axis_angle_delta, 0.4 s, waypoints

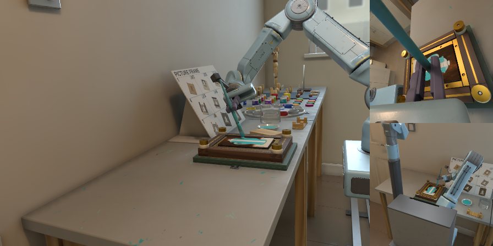R 514 169 136, -14 93 -35, 93 0 -38, 9. Base. Camera 204 1108 304, 44 -87 -20, -90 -44 -7

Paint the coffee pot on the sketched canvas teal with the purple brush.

position: -6.7 1.9 0.2; rotation: -0.15 -0.90 -0.41 0.1; gripper: 0.0
base: 0.0 0.0 0.0
